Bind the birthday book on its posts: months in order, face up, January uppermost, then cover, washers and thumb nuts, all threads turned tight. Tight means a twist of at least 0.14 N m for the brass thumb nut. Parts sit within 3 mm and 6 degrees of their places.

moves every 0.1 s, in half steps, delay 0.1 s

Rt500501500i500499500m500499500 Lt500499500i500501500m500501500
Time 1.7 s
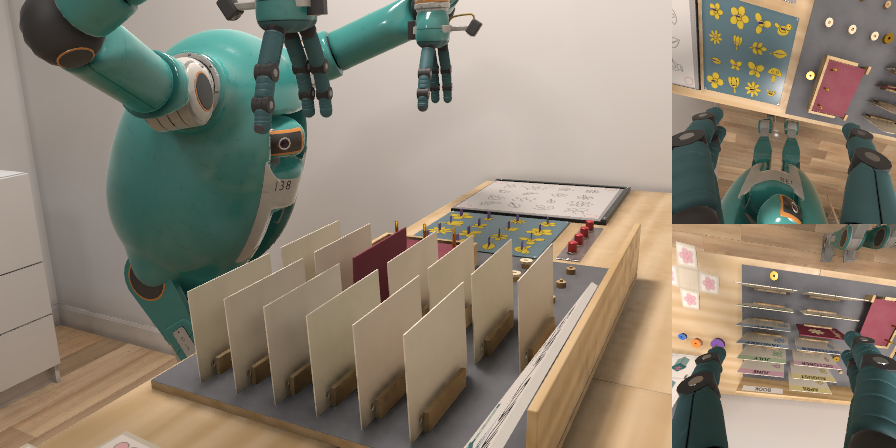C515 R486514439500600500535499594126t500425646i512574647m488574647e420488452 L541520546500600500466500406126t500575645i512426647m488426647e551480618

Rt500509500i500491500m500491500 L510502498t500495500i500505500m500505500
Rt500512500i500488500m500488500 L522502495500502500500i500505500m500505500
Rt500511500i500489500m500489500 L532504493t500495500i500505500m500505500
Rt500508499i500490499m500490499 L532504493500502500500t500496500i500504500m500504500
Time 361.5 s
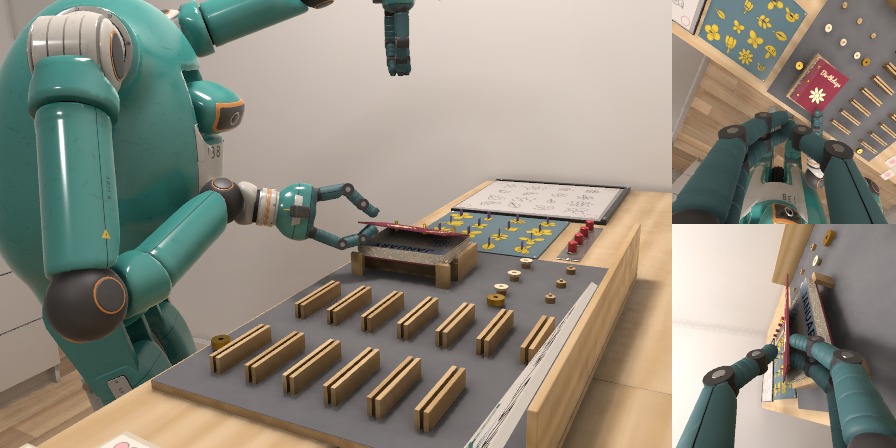C515 R510566506597521509483594469012t500485646i512514647m488512646e422567434 L526505536500600500504500400000t500505645i512497646m488497646e491467599

R490500502e499500498
R476498506m500505501e490502502
R467496509e478504505
R467494509m500502500e476506506
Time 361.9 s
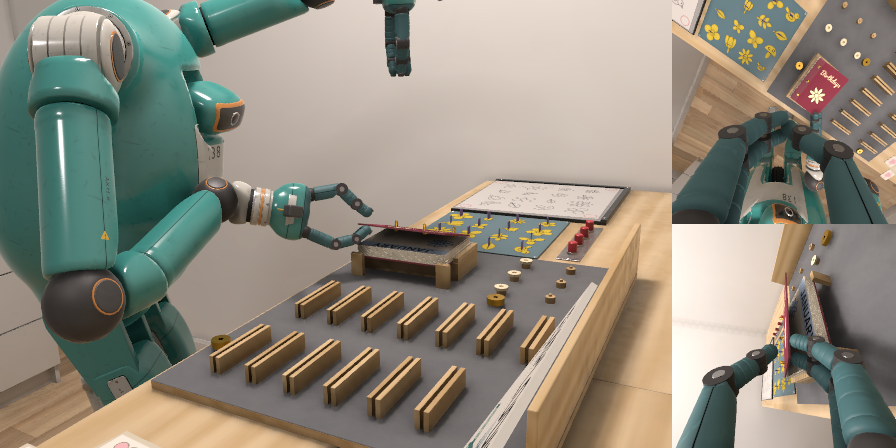C515 R506566507597521508482594469014t500484646i512515647m488515647e422567434 L526506536500600500504500400000t500505645i512497646m488497646e491467599

R484490503m500499500e491502504
R513486494e513498499
R543476487e539492493
R564470482e557488490
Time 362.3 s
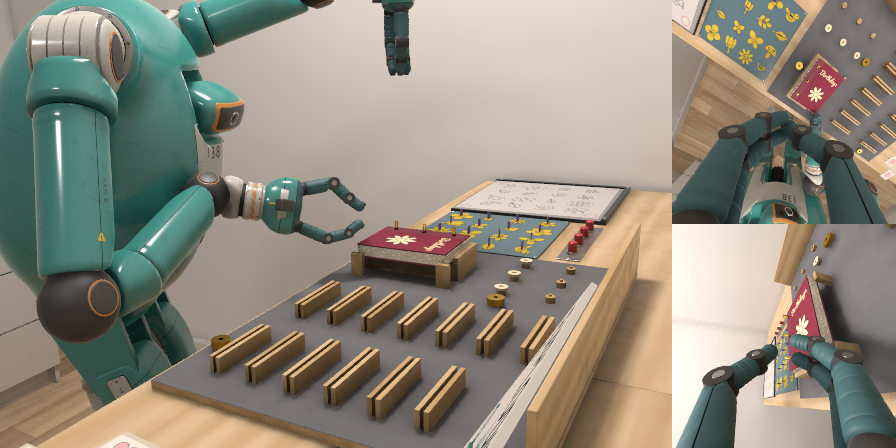C515 R505563507597521508482594469014t500484646i512515647m488515647e420568435 L525505536500600500504500400000t500505645i512497646m488497646e491467599

R579458480499500498500e571480488
R585454479497498497500
R569458469490490493500t500494500i500505500m500505500
R542468452481480487500
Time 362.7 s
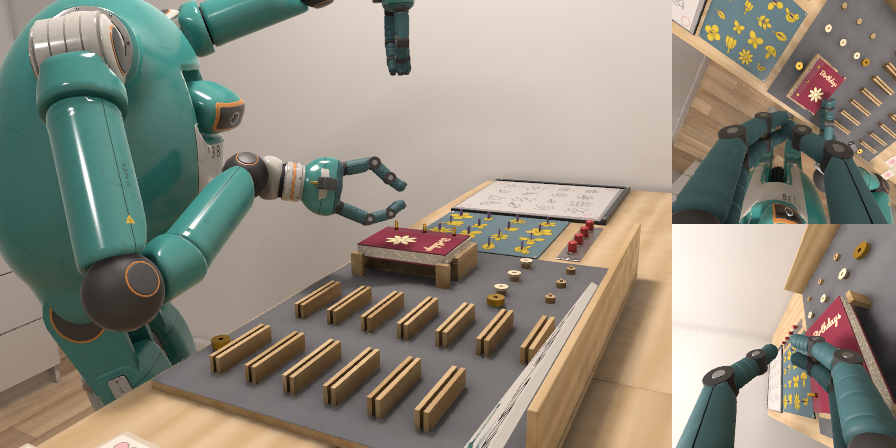C515 R523554502598519510485593467014t500484646i512515647m488515647e434563432 L526505536500600500504500400000t500505645i512497646m488497646e491467599

R517476440473472479500
R500484436470468476500
R491486436467466475500i500501500
R491488436465464476500
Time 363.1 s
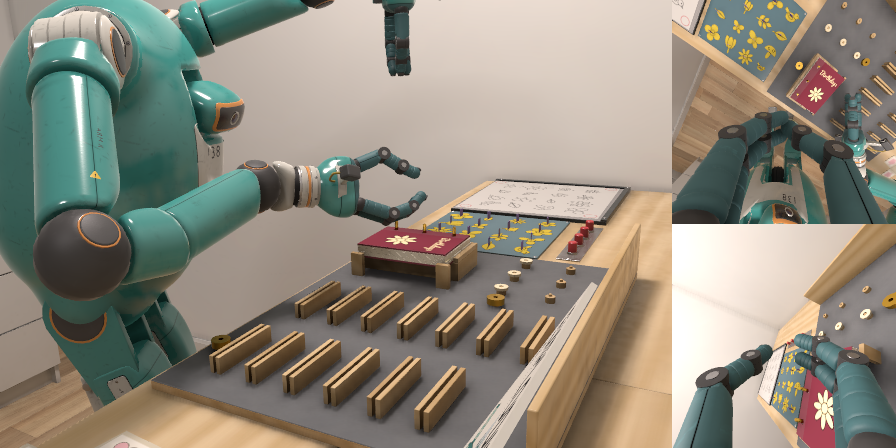C515 R526548489596508528508585448024t500479646i512519647m488520647e433545412 L526505536500600500504500400000t500505645i512497646m488497646e491467599

R493490440464464479500
R494492443466464483500
R498496452466464487500
R503502459463464490500
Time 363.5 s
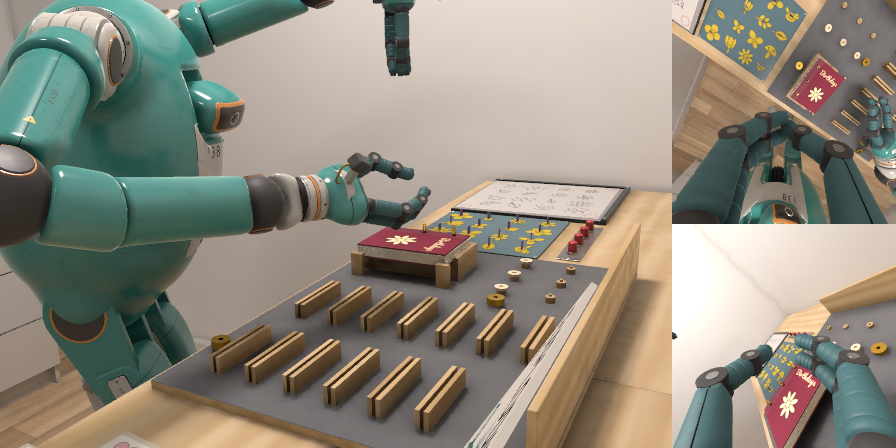C515 R524546477586505551536565433024t500479646i512520647m488520647e421527399 L526505536500600500504500400000t500505645i512497646m488497646e491467599

R507506462460466494500
R510508465458468499500
R513506475458468504500
R516508482457468506500
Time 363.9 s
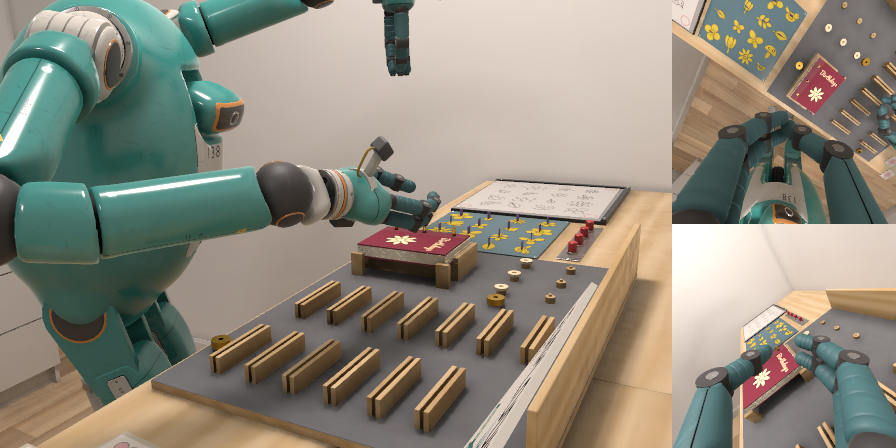C515 R526547469571522567555543429024t500479646i512520647m488520647e414533401 L525505536500600500504500400000t500505645i512497646m488497646e491467599

R517512488456470509500
R518514492456472513500
R522516495455474516500
R523516498455476516500
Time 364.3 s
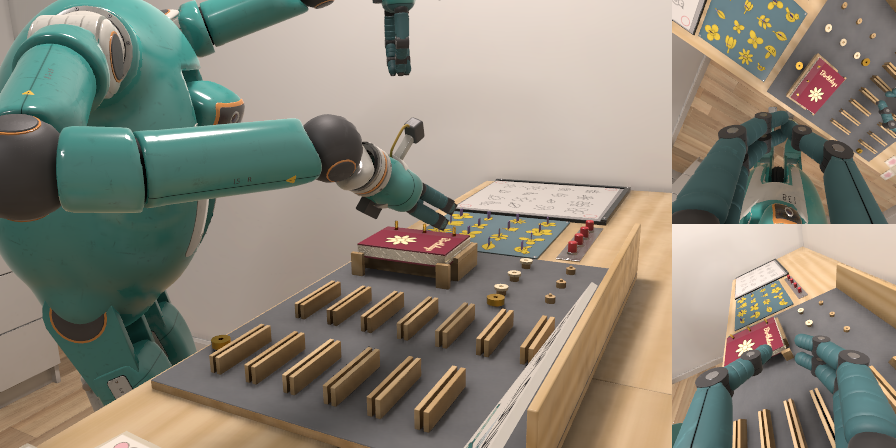C515 R529550467552550570569524431024t500479646i512520647m488520647e428520398 L526505536500600500504500400000t500505645i512497646m488497646e491467599

R525518502455476516500
R525518502455476516500
R525518502455478516500
R526518504453478517500
